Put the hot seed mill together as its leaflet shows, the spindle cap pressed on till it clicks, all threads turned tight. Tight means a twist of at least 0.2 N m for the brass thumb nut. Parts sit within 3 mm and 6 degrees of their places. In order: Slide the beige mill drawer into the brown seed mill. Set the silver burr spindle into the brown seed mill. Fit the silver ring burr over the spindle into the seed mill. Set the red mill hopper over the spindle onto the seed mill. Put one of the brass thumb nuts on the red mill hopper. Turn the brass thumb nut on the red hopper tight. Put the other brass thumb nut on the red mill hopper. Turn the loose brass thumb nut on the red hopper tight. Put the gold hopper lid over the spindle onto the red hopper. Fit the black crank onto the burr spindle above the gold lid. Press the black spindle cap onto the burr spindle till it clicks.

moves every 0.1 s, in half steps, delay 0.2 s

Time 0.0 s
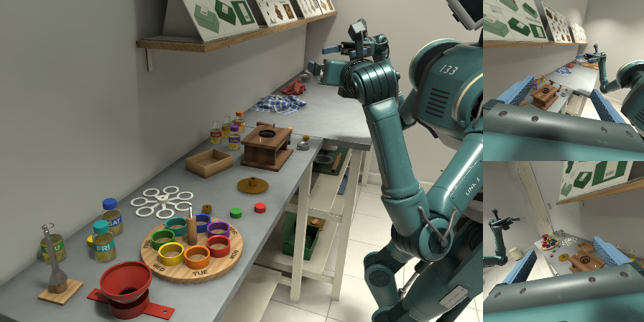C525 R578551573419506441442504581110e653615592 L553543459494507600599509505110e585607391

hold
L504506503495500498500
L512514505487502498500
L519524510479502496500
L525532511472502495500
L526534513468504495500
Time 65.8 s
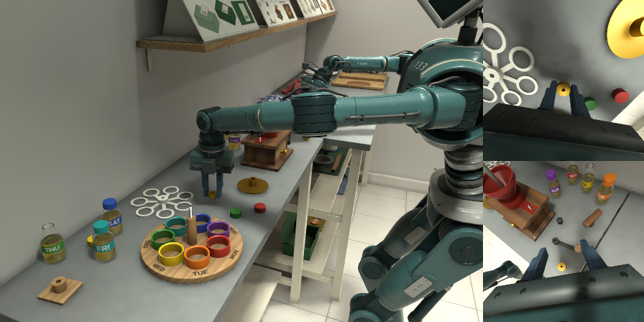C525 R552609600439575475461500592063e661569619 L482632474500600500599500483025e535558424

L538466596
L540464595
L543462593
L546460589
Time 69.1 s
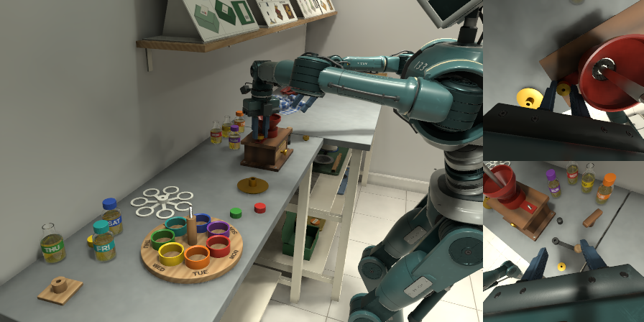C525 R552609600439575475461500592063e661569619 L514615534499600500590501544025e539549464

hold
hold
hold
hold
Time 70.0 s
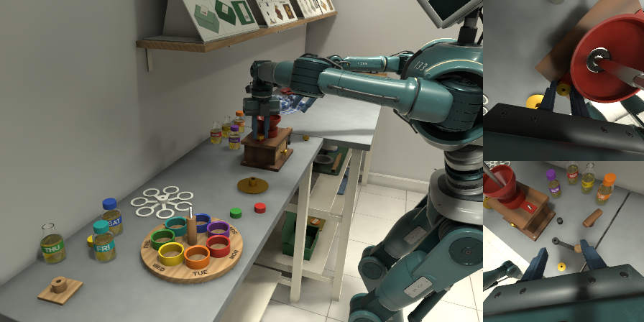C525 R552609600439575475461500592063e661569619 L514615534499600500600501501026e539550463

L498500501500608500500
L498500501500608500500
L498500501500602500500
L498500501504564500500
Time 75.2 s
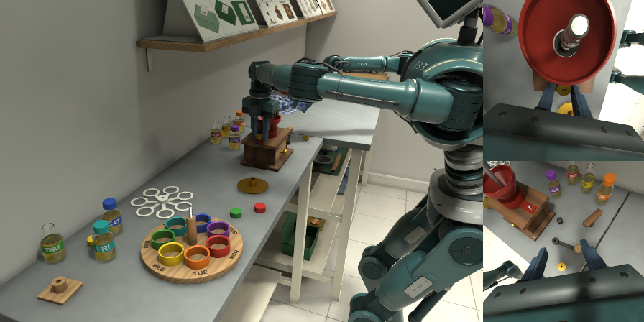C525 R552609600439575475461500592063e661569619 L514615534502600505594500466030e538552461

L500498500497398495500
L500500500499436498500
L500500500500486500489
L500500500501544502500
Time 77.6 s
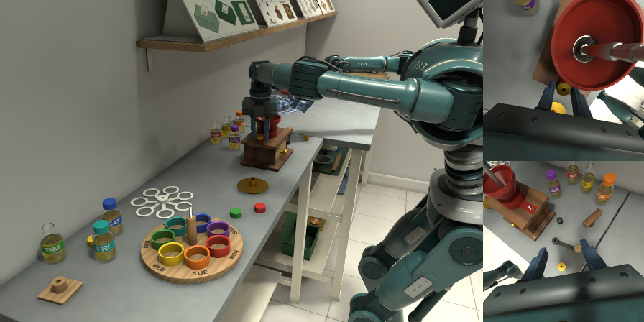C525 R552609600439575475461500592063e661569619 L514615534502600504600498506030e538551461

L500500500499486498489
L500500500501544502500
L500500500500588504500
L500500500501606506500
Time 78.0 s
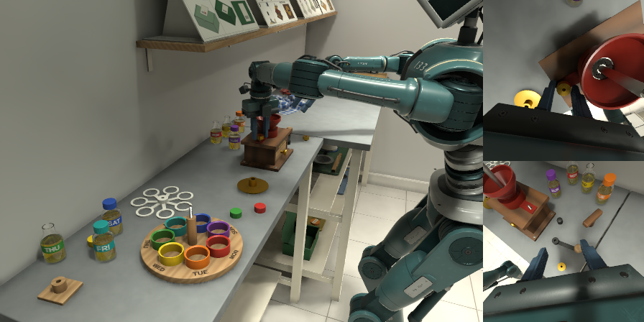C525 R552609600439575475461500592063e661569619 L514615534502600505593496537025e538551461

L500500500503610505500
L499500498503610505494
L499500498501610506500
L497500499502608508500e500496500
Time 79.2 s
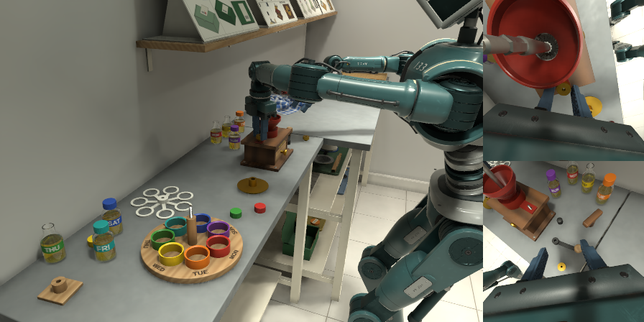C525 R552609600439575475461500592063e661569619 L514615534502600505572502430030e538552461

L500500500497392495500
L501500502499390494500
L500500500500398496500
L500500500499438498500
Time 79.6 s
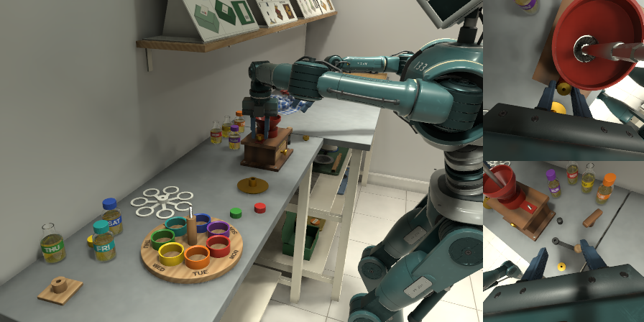C525 R552609600439575475461500592063e661569619 L514615534502600504600498506030e538551461

L500500500500486500489
L500500500501542502500
L500500500500588504500
L500500500500606504500
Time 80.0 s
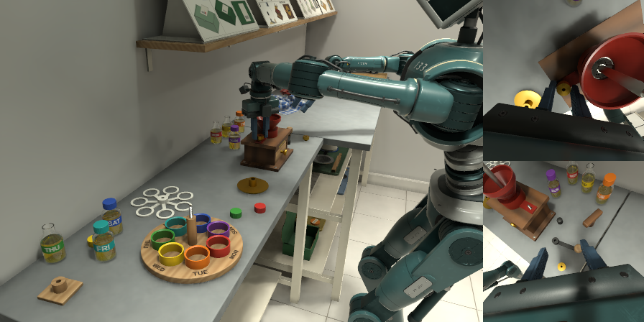C525 R552609600439575475461500592063e661569619 L514615534502600505593497537025e538551461

L500500500503610505494
L500500500503610505500e500500496
L499500498502610508500
L497500499502610508500
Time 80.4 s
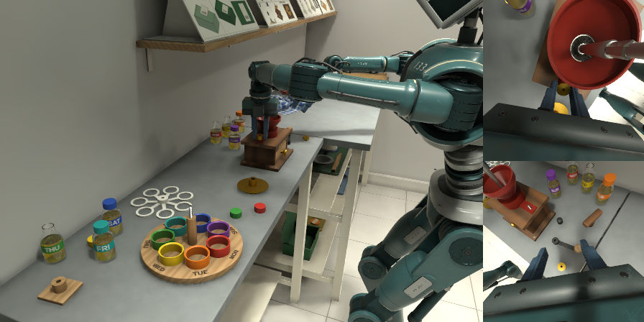C525 R552609600439575475461500592063e661569619 L514615534503600505592499460024e538552461

L497500499503602505500
L498500501502562503500
L498500501502514503510
L498500501501458502506
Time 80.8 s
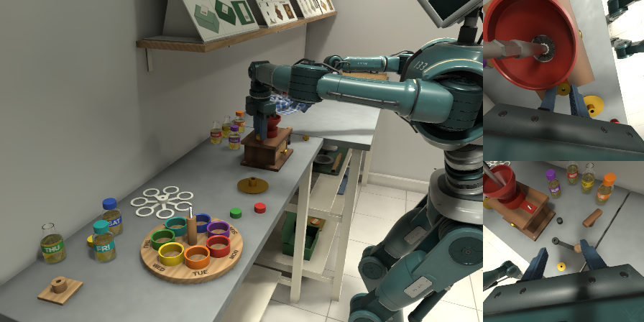C525 R552609600439575475461500592063e661569619 L515615534503600504539502408024e538553461

L500500500501412497500
L500500500500394496500
L500500500499392494500
L500500500499390494500
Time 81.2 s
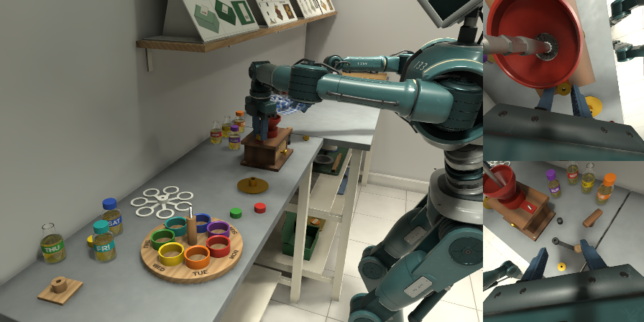C525 R552609600439575475461500592063e661569619 L514615534502600505572502431030e538552461

L500500500497390495500e503486505
L500500500497390495500
L501498502500398496500
L500498500501436497500
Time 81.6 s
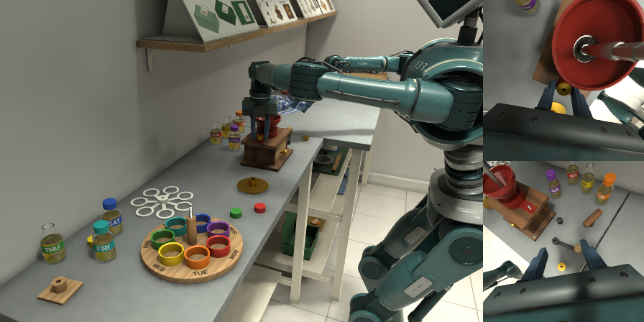C525 R552609600439575475461500592063e661569619 L514615534502600504600498506030e538550461

L499500498499486498489
L500502500501544502500
L501500502500588504500
L500500500501606506500
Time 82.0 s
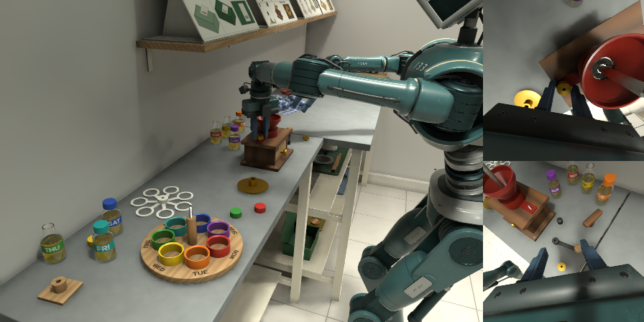C525 R552609600439575475461500592063e661569619 L514615534502600505593496537025e538550461

L500500500503610505500
L500500500503610505494
L499500498501610506500
L497500499502610508500
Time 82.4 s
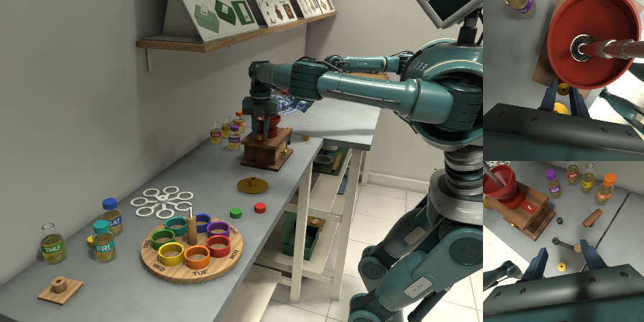C525 R552609600439575475461500592063e661569619 L514615534502600505592500460024e538552461

L498500501504602507500
L498500501503562505500
L498500501501514502510
L498500501500458500506
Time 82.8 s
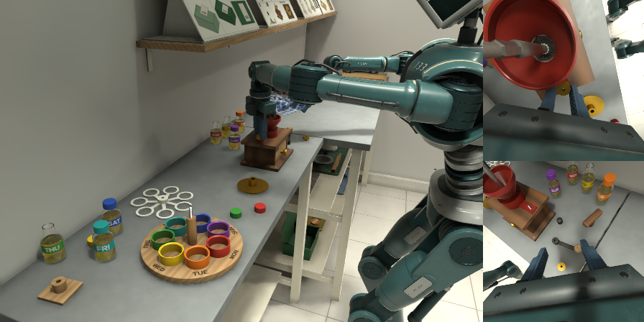C525 R552609600439575475461500592063e661569619 L514615534502600504539503408024e538553461

L500500500501412497500
L500500500500394496500e501486497
L500500500499392494500
L500500500499390494500
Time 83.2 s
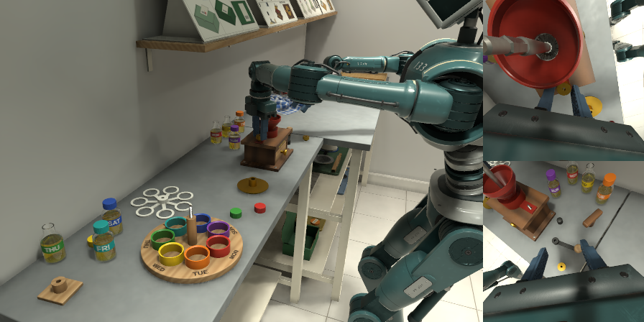C525 R552609600439575475461500592063e661569619 L514615534502600505572502431030e538552461

L500500500497390495500
L500500500497390495500
L501500502500398496500
L500500500501438497500
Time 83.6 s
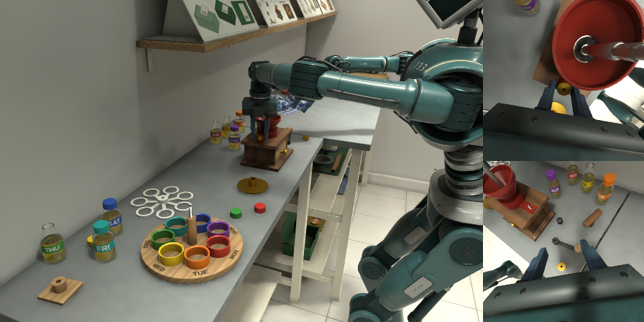C525 R552609600439575475461500592063e661569619 L514615534502600504600498506030e538550461

L499500498499478498500
L500500500
hold
hold
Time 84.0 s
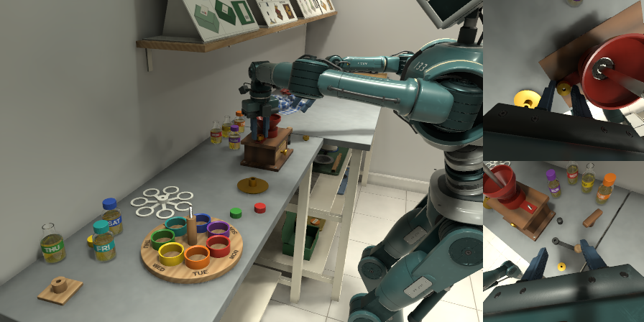C525 R552609600439575475461500592063e661569619 L514615534502600505590496544030e538550461

hold
L502500499
hold
hold
hold
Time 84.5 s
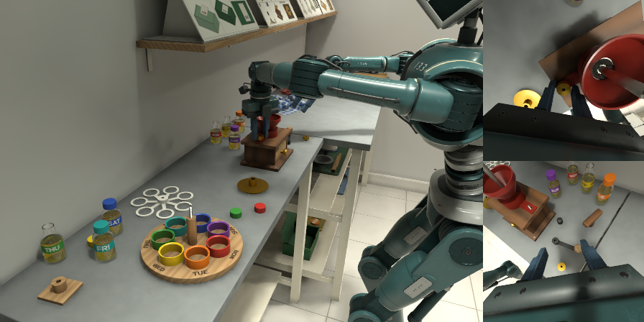C525 R552609600439575475461500592063e661569619 L514615534502600504590496544030e538550461

L500500500501546502489
L500500500503592505500
L500500500501608506500
L500500500501610506500
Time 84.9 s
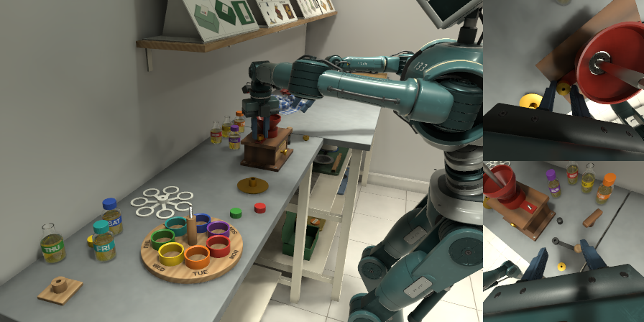C525 R552609600439575475461500592063e661569619 L514615534502600505599498511025e538551461

L500500500503610505500
L500500500503610505494
L500500500501610506500
L500500500502602508500
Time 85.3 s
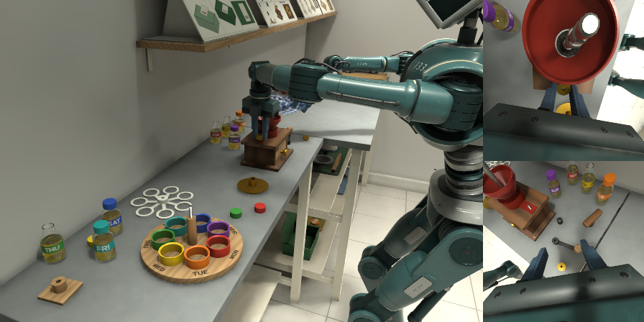C525 R552609600439575475461500592063e661569619 L514615534503600504575501434024e538553461

L500500500503564505500
L500500500503514501510
L502500499501458497506
L500500500500412496500e501488497
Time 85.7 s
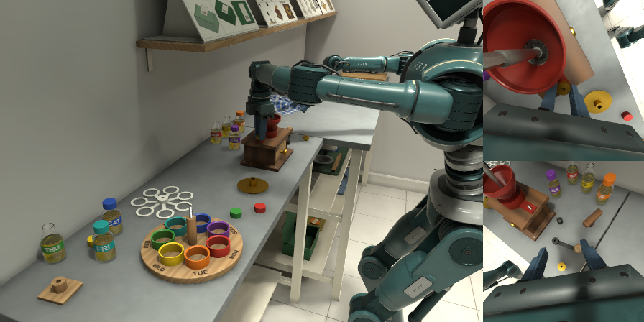C525 R552609600439575475461500592063e661569619 L514615534502600504537503407026e538554461

L500500500500392496500
L501500502498390497500
L500500500497392495500
L498498501499392494500
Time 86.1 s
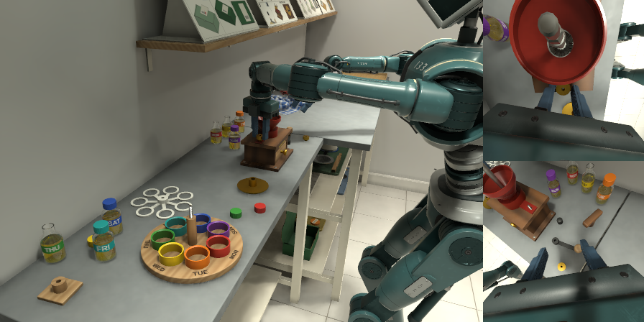C525 R552609600439575475461500592063e661569619 L515616534502600504590500456030e538552461

L500500500499390494500
L500500500500398496500
L500500500499436498500
L500500500499486498489
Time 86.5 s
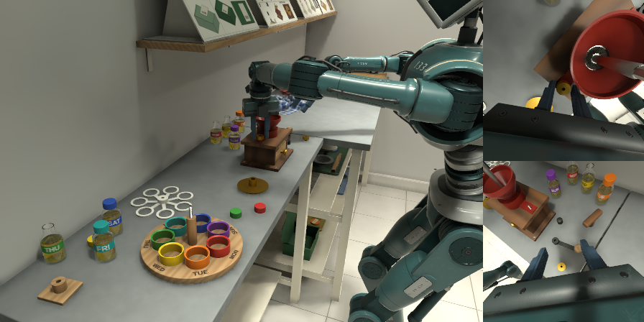C525 R552609600439575475461500592063e661569619 L514615534502600505594497535030e538551461

L500500500501544502500
L500500500500588504500
L500500500501606506500
L500500500503610505500
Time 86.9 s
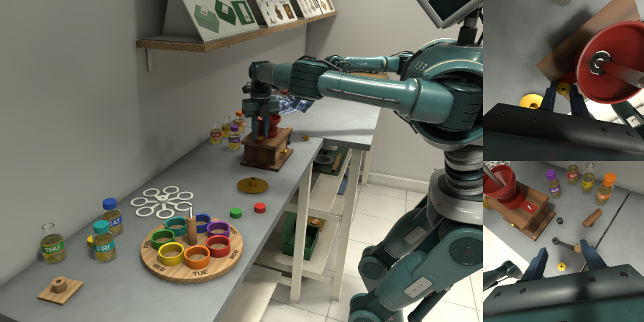C525 R552609600439575475461500592063e661569619 L514615534502600504599498511025e538551461

L500500500503610505494
L500500500501610506500
L500500500502610508500
L500500500504602507500e498500497
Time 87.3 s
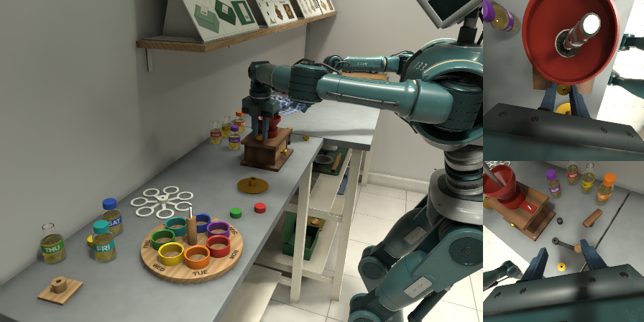C525 R552609600439575475461500592063e661569619 L514615534502600504575501434024e538553461

L500500500502562503500
L502500499501514502510
L502500499502458499506
L502500499500412496500
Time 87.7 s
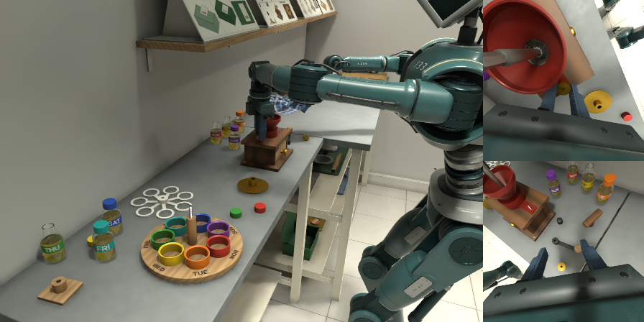C525 R552609600439575475461500592063e661569619 L514615534502600504537503407024e538553461

L498500501499394494500
L499500503497392495500
L500500500497390495500
L500500500498390497500e502488499
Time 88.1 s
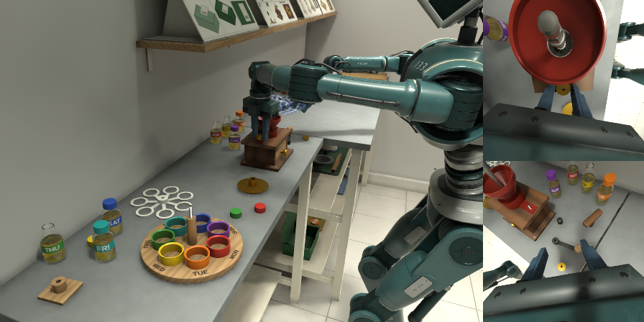C525 R552609600439575475461500592063e661569619 L514616534502600504590500456030e538552461

L500500500500390496500
L500498500500398496500
L500500500498436497500
L500500500499486498489
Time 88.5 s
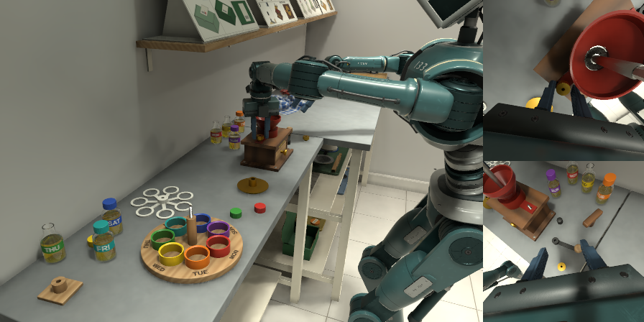C525 R552609600439575475461500592063e661569619 L514615534502600505594497535030e538550461

L500500500501544502500
L500500500502588503500
L500500500501606506500
L500500500501610506500
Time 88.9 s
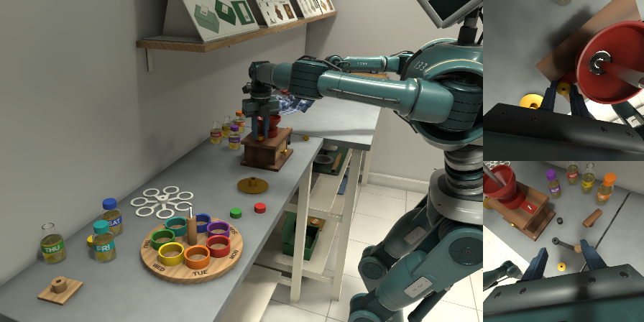C525 R552609600439575475461500592063e661569619 L514615534502600505599497511025e538551461

L500500500503610505494
L500500500503610505500
L500500500504610507500
L500500500504602507500
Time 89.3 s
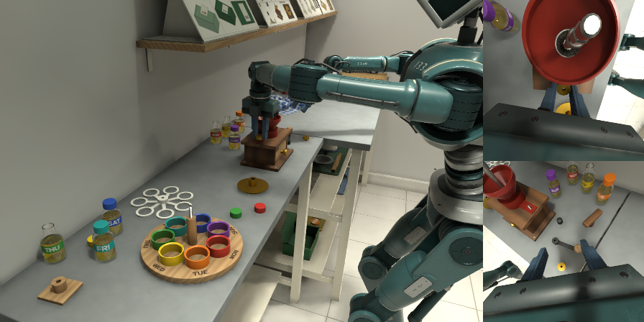C525 R552609600439575475461500592063e661569619 L514615534503600504575501434024e538553461

L500500500502564503500
L500500500501514502510
L502500499500456500506e499492498
L500500500498412497500
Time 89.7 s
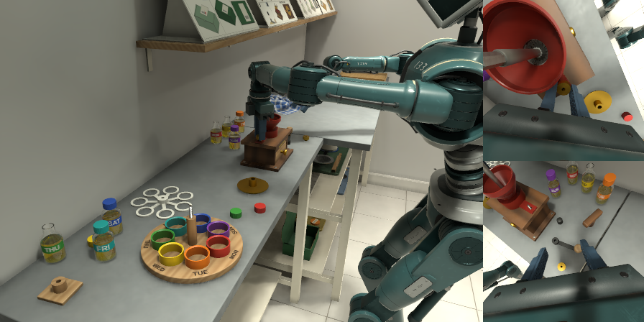C525 R552609600439575475461500592063e661569619 L514615534502600504537503407025e538554461

L500498500500394496500
L501500502500392496500
L500500500499390494500
L500500500499390494500
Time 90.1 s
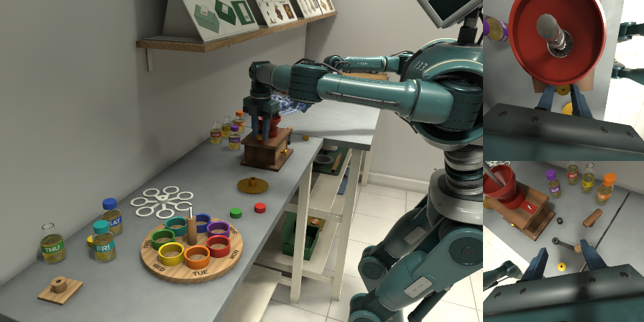C525 R552609600439575475461500592063e661569619 L515615534502600505590501456030e538552460

L500500500497390495500e503484505
L500500500497398495500
L500498500499438498500
L500500500500486500489
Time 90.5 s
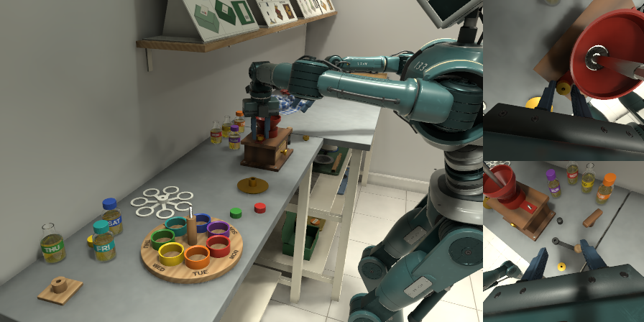C525 R552609600439575475461500592063e661569619 L515615534502600504594497535030e538550461

L500500500501542502500
L501500502502588503500
L500500500503608505500
L500500500503610505494
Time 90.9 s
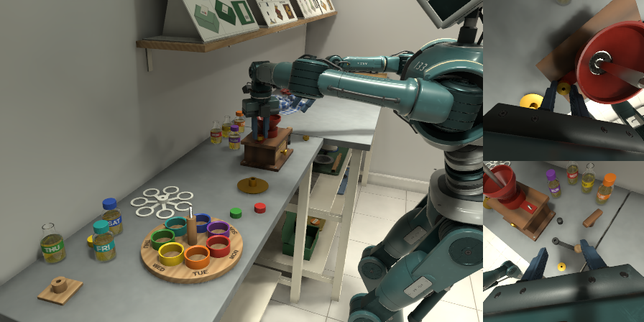C525 R552609600439575475461500592063e661569619 L514615534502600504599498511025e538550461

L500500500501610506500
L500500500501610506500
L501500502502610508500
L501500502504602507500
